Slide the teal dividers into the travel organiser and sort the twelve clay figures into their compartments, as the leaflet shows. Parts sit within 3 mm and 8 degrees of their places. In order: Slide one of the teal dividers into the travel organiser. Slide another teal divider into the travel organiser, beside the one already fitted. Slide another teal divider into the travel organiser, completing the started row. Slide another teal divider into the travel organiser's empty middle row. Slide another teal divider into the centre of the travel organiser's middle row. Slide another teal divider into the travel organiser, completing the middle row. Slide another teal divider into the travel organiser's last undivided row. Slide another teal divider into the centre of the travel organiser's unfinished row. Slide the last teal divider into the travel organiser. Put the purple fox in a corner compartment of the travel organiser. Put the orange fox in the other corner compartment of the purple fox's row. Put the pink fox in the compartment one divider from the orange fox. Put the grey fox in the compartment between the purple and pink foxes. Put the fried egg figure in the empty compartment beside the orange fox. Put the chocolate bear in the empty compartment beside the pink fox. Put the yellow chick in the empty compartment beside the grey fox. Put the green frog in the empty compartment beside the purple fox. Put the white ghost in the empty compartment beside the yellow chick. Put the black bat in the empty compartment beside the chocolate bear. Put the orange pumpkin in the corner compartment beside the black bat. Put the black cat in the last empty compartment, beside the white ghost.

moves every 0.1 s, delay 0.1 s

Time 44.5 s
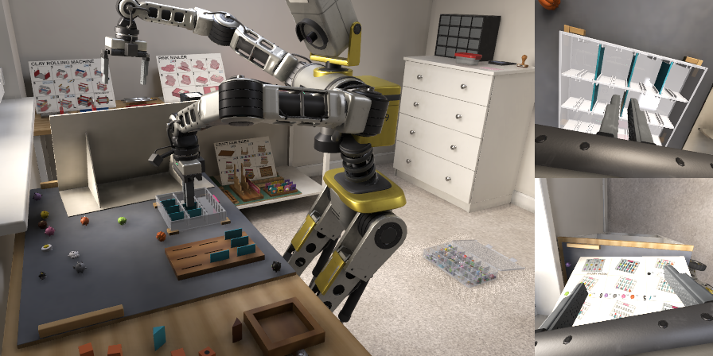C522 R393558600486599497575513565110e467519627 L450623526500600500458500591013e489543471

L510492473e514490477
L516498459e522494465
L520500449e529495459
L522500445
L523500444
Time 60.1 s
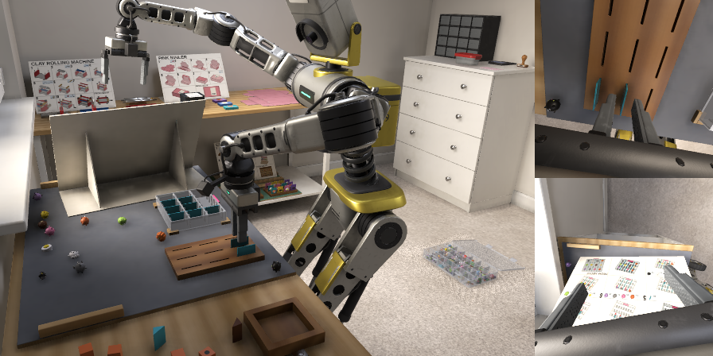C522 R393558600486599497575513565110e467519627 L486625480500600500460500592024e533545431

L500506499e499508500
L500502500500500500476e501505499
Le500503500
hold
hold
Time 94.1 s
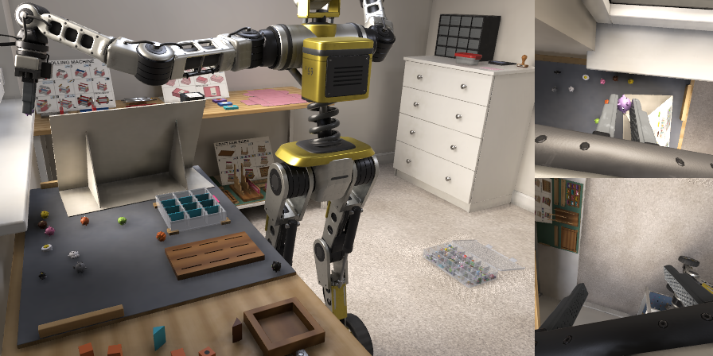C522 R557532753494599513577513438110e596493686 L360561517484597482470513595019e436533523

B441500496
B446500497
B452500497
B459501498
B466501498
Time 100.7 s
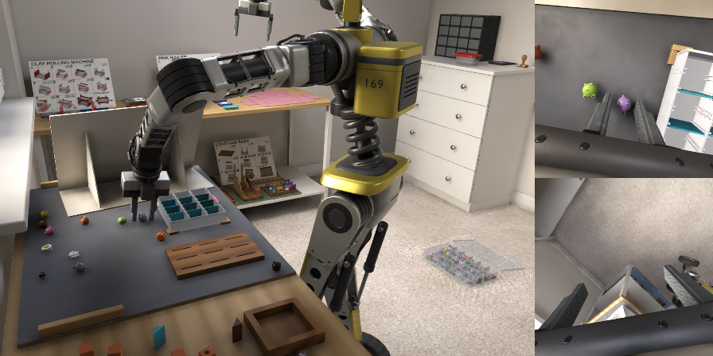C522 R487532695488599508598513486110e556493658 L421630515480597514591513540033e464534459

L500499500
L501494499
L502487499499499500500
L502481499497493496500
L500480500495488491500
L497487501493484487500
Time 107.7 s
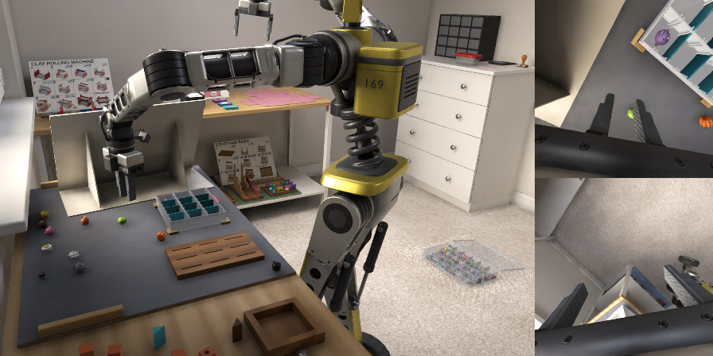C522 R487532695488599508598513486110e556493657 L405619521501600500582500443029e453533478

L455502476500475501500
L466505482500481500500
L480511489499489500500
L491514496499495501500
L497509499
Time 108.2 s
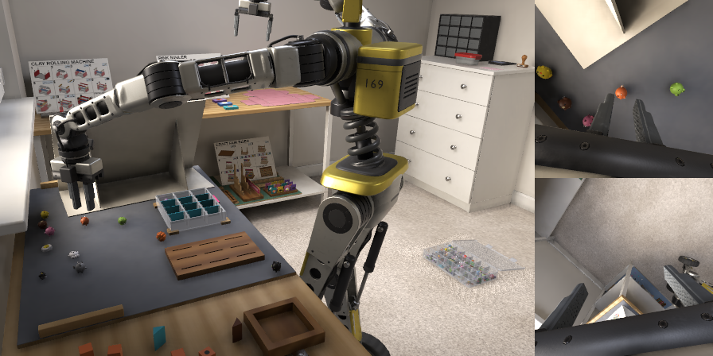C522 R487532695488599509598513486110e556493657 L386622510501600501597499476029e449540490

hold
hold
L500503499500497500500
L500506499500494500500
L500508500499495500500
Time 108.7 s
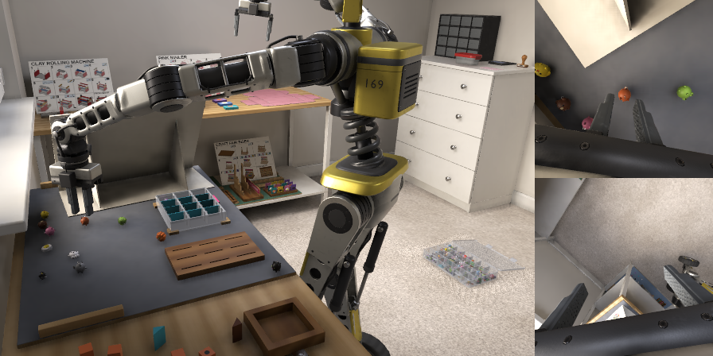C522 R487532695488599508598513486110e556493657 L386624510500600500598500480029e449542490

L501508500
L501505500500500500500
L500502500500501500482
L499501500500500500500
hold
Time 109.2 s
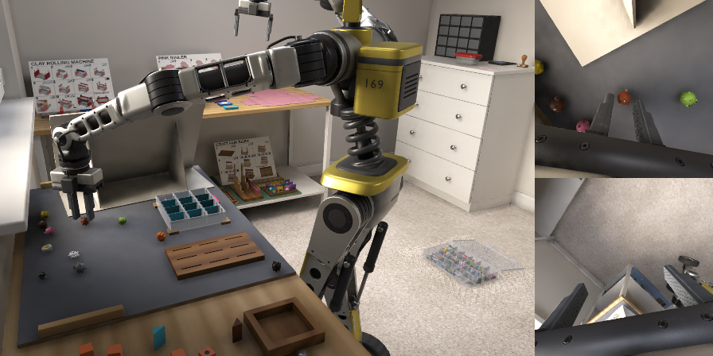C522 R487532695488599508598513486110e556493657 L386627510500600500599500483021e449543491

L500500500
L500499500
L500493500500500500496e499493498
L501485500e499488493
L502479500500499500500e501485488
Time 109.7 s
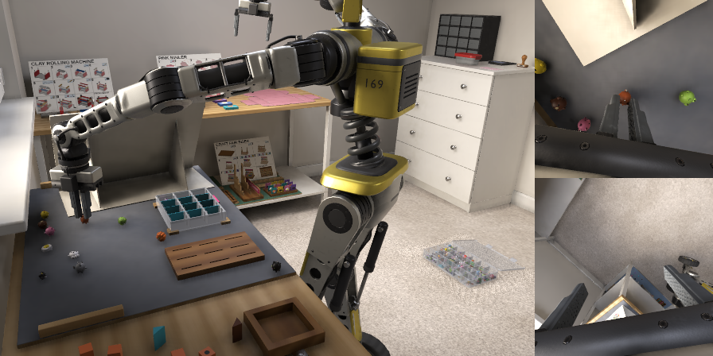C522 R487532695488599508598513486110e556493657 L386624510500600500599500483014e449540490

L505477499500495500500e502483484
L514482499500486500500e506482476
L524490499500476500500e507486472
L532496498500467499500e512486469
L538499498501461499500
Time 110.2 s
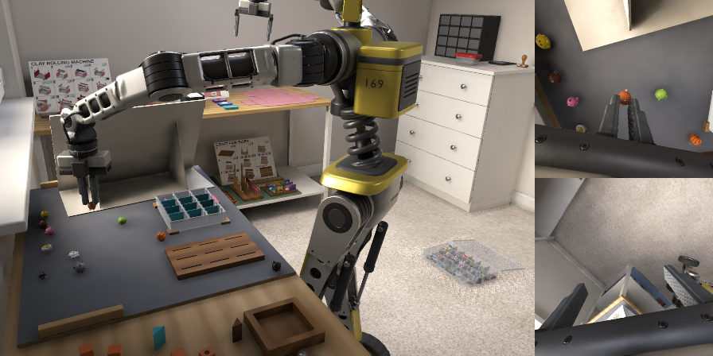C522 R488532695488599508598513486110e556493658 L394616510499600499599501511014e452533480

L541500499501458500500
L541499498500458500500
L541499498500458499500
L541499498500458499500
L541499498500458499500
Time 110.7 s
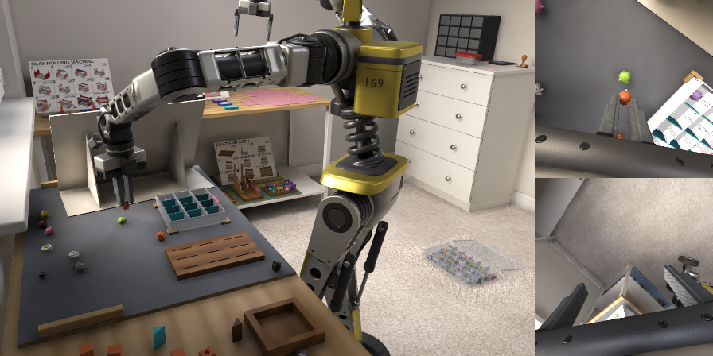C522 R487532695488599508598513486110e556493658 L416616509499600500562501578014e461530463

L541499499501458499500
L541499498500458499500
L540499498500459499500
L537500499500461500500
L533502499500465500500
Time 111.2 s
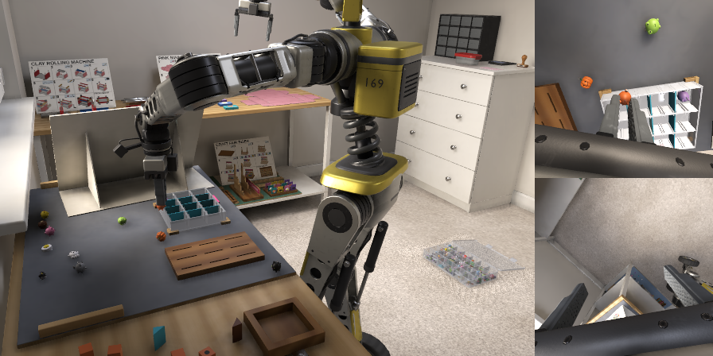C522 R487532695488599508598513486110e556493658 L441615508500600500481500598014e473531450

L522506499500477500500
L511509499500488499500
L504507499
L501502500
hold
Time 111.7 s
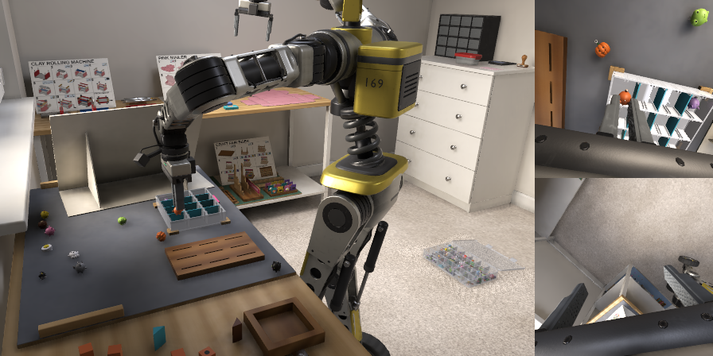C522 R487532695488599508598513486110e557493658 L447618508501600500459500591014e475531449

hold
L499503499500500501500
L499508498500499501500
L500514499
L500517500
L500514500
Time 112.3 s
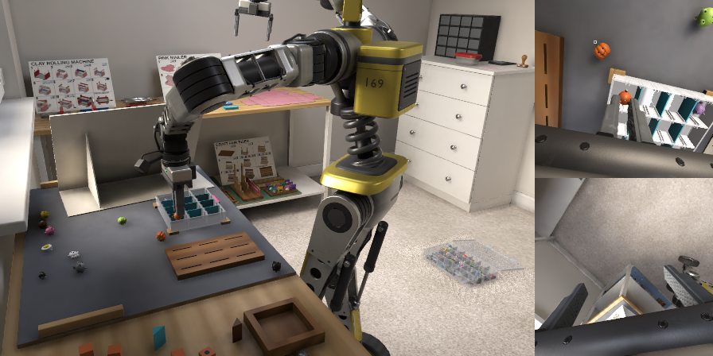C522 R487532695488599508598513486110e557493658 L447623507500600500458500591014e473532451

L500508500
L500504500
L500502500
L500501500
hold
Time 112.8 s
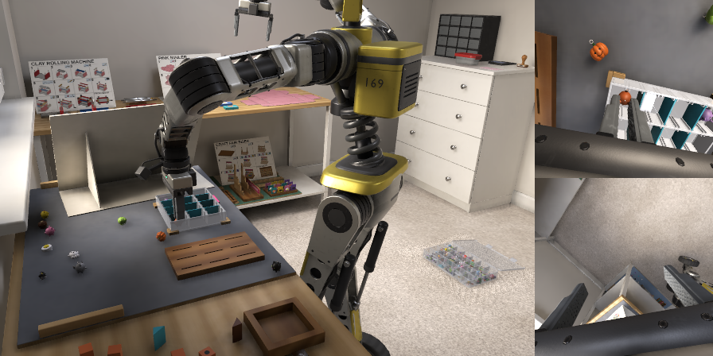C522 R487532695488599508598513486110e557493658 L447626507500600500458500591014e472532451

hold
L500500500500500500510
L500500500500500500503
hold
hold
hold
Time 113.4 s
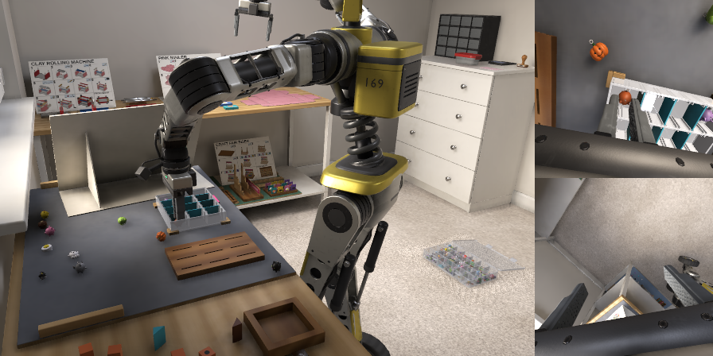C522 R487532695488599508598513486110e557493658 L447626507500600500458500591017e472532452

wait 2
L500492500
L498484500501502500500
L492483500501510498500
L484488500501519496512
L474494500501529493500
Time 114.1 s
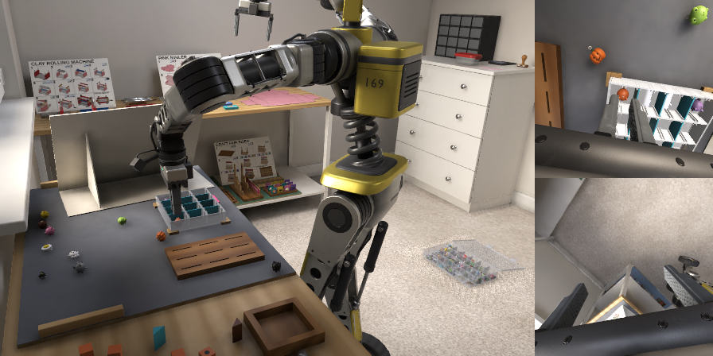C522 R488532695488599508598513486110e557493658 L445620507502600501468500595017e474532450

L467499499501538491500
L464500498500542491500e473498527
L464500497498543491500e472498533
L463499497496543492500e473499536
L463501496495543492500
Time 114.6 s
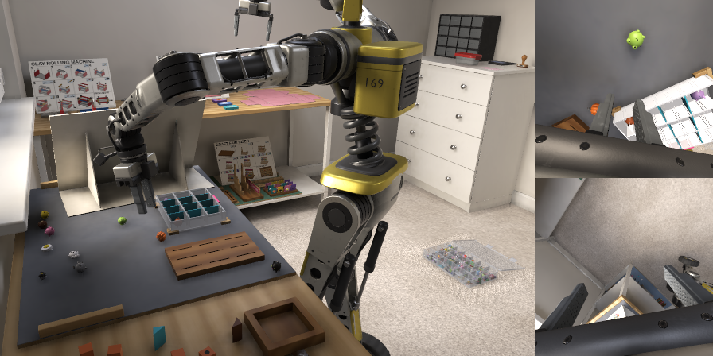C522 R488532695488599509598513486110e556493658 L424619506518598490548500588029e459531466

L461500495494543493500
L461500495493543494500
L460500495491543496500
L459500495490543497500e488503538
L457500495490543499500
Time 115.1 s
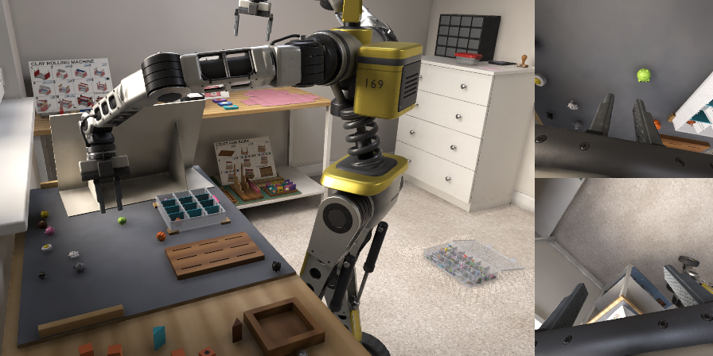C522 R487532695488599509598513486110e556493658 L402619503511593464597499525029e449534488

L456500496490543501500
L456501496490543502500
L456500497491543503500
L459502497492539504500
L464506497494532505500
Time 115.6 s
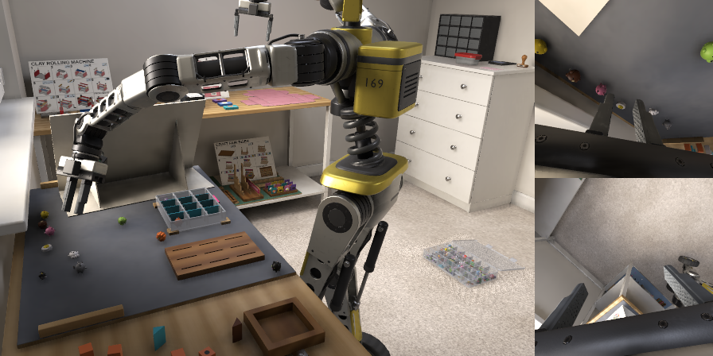C522 R487532695488599508598513486110e557493658 L381619501477586453589499455029e448536495

L474511495496520504500
L485513494498509502500
L493509496
L498503498
hold
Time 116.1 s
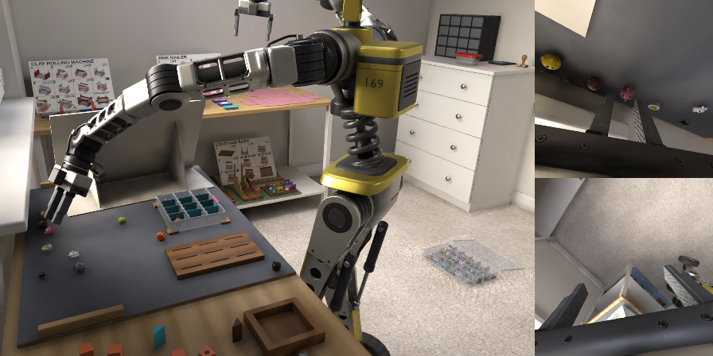C522 R487532695488599508598513486110e557493658 L371623499463582457575499434029e448542498

hold
L500503498
L500506495501500501500
L499508495
L498507496
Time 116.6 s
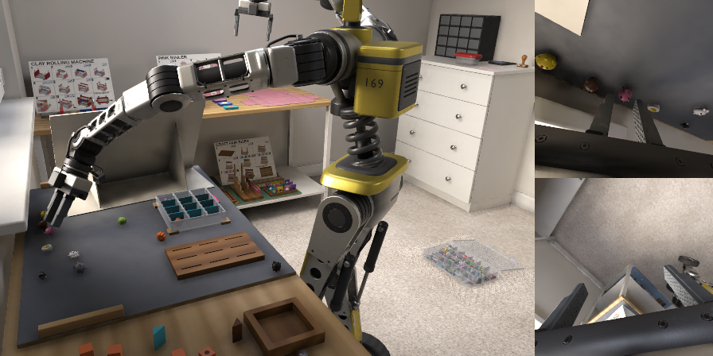C522 R487532695488599508598513486110e557493658 L371626497462582457575501434029e448543497

L498505498
L499502499500500500482
hold
hold
hold
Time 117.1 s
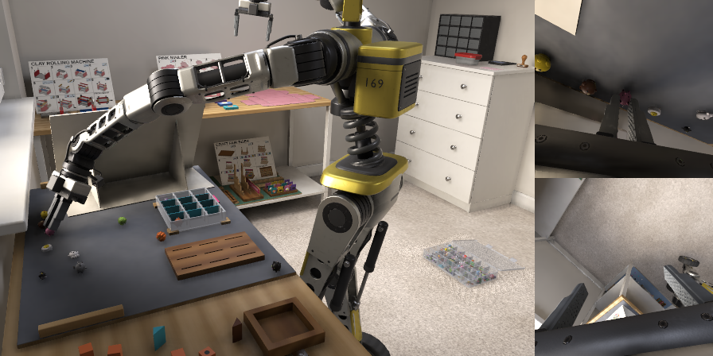C522 R487532695488599508598513486110e557493658 L370627497462582457575501434014e449544498

L500499500
L503494503500500500496
L506487506
L510481510
L514478512
L522483511500502499500e503486477
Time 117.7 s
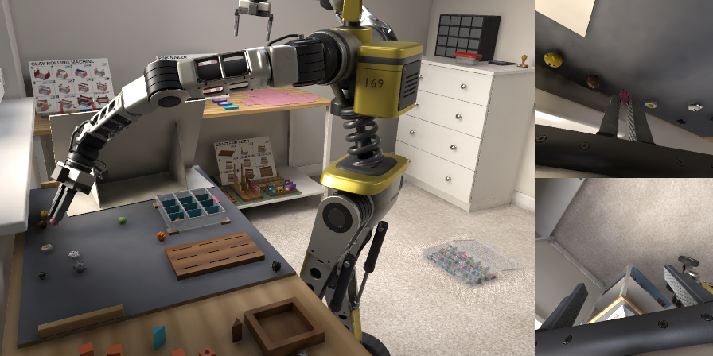C522 R487532695488599508598513486110e557493658 L374619501462582457575501434014e448537492

L530490510500505499500e506491471
L540495510500507500500e509490468
L550497511500509500500e510491469
L556499511499510500500e511494472
L557500511500510499500
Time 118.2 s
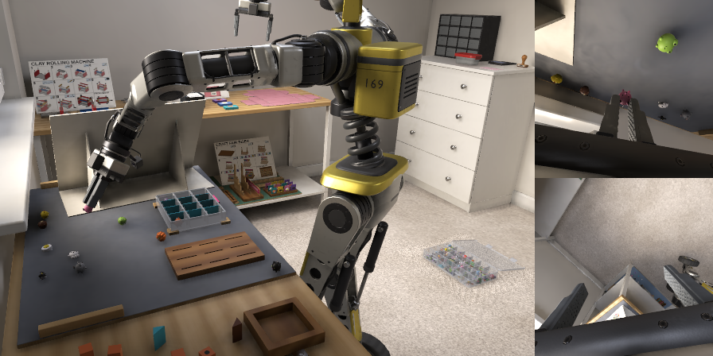C522 R487532695488599508598513486110e556493657 L395616507456582463566501425014e452532478

L557500511500510499500
L557499512500510499500e510505483
L557499512499510499500
L556500511499510500500
L550501510500509500500
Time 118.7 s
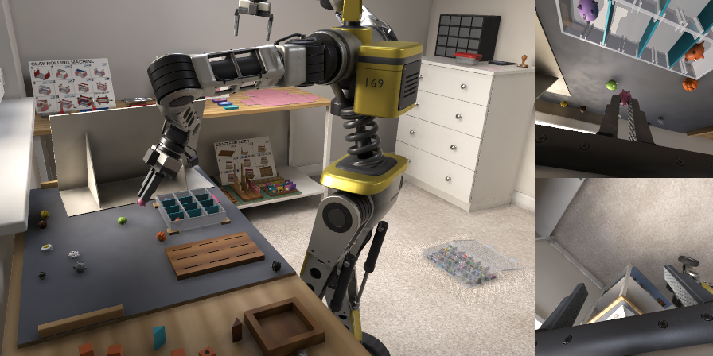C522 R487532695488599508598513486110e556493658 L430614514449582472549501413014e458533467

L541503508500508499500
L526507505500505499500
L513509503
L505507501
L501503500500501500500
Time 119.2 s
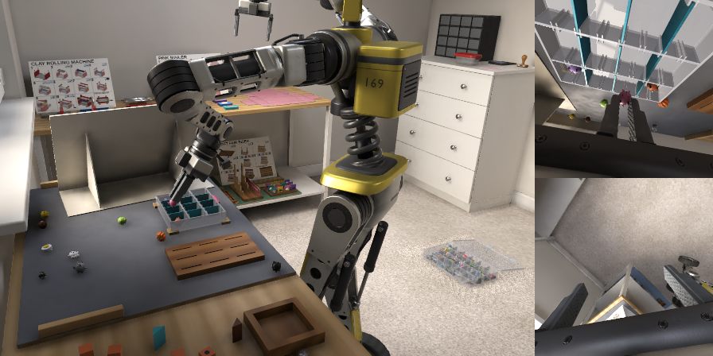C522 R487532695488599508598513486110e557493658 L442617517448582477542500409014e458536469

hold
hold
L500503499499499500500
L500507499
L500514499
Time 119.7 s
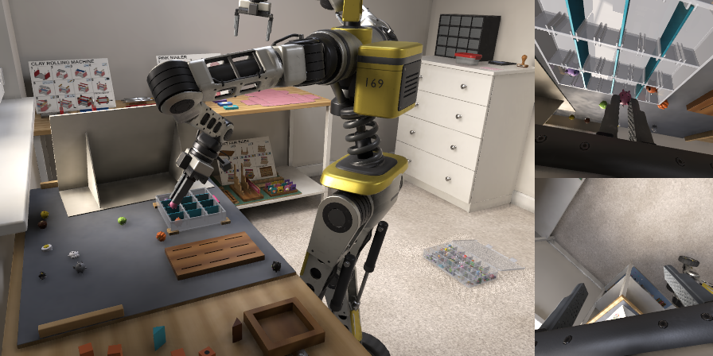C522 R487532695488599508598513486110e557493658 L442618517448582476542500409014e457536469

L500519499
L499514500
L500507501
L500503500
L500502500
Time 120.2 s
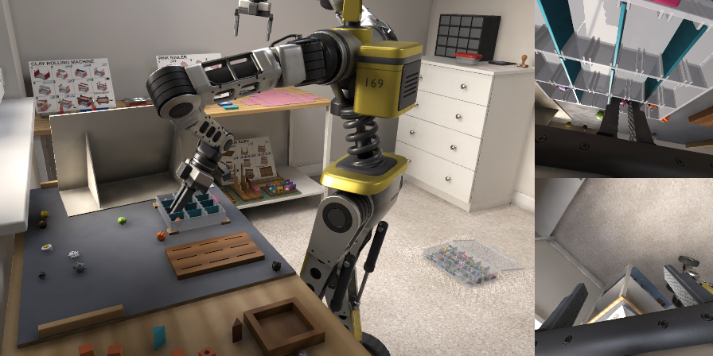C522 R487532695488599508598513486110e557493658 L442625517448582476542500409014e456539472

hold
hold
hold
L500500500500499500510
L500500500500499500503
hold
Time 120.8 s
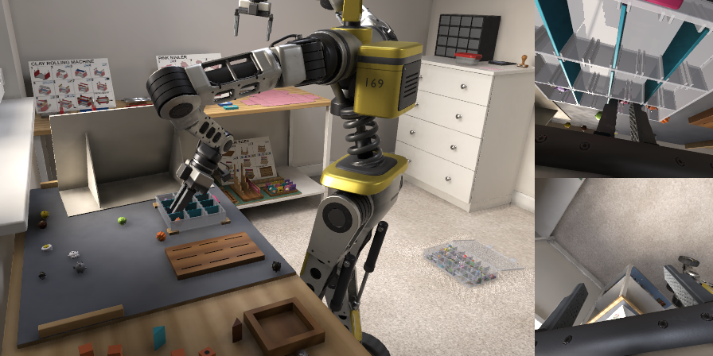C522 R487532695488599508598513486110e557493658 L442626517448582475542500409016e456540473

hold
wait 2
L501492500
L501484500
L500482497501495499500
L497484490501488497512
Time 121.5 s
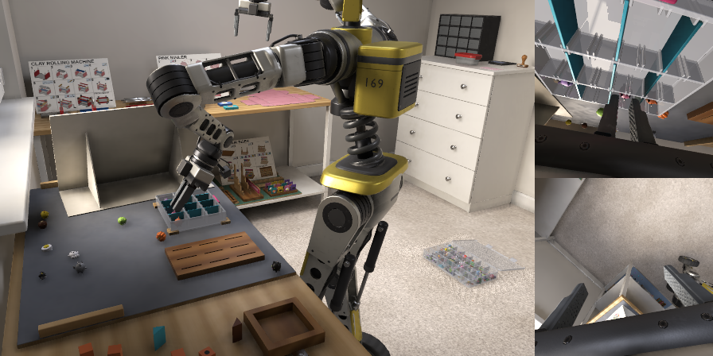C522 R487532695488599508598513486110e557493658 L443621517448582475543500410017e457537470

L491491481503477495500
L486498472504466495500
R500500500 L484501469505461494500
L484501469507460495500
L484501470508459496500
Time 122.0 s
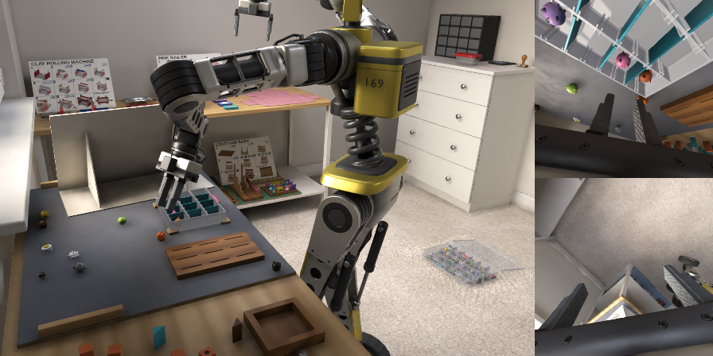C522 R487532695488599508598513486110e557493658 L436618504476588460585500447029e462534462

L484501470508459497500
L483501471508460499500
L482501472509460500500
L481500473509460502500
L480500473508460503500
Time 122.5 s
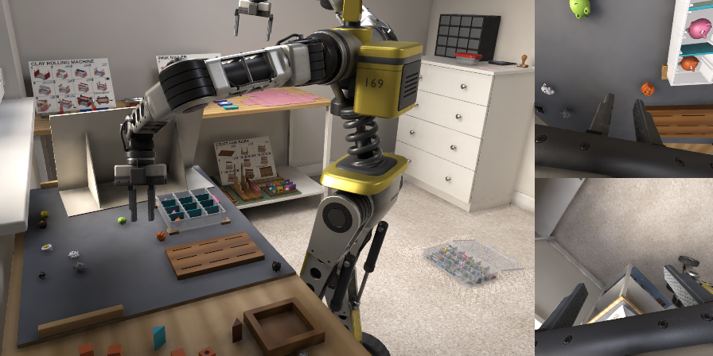C522 R487532695488599508598513486110e557493658 L427618487508595470597500523029e467533456

L480501474507460504500
L479501473507460505500
L478500473506460507500
L478500473505460507500
L477500472504460508500
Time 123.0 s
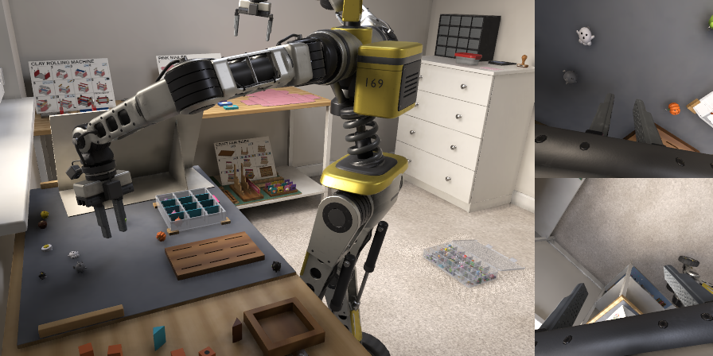C522 R487532695488599508598513486110e557493658 L415619472513599492552500585029e469533454

L477501472502461509500
L479503475501465508500
L483505479500471506500
L489510487500482504500
L495513494500492503500e493501505
